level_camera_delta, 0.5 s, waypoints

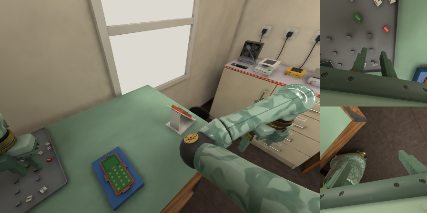R 354 414 280, 0 100 0, 97 0 23, 110. L -402 407 188, 0 100 0, 89 0 45, 31. Base. Camera 462, 0 63 77, 100 0 0

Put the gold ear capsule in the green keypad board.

R500499501 L360500510500513500500 B500500500
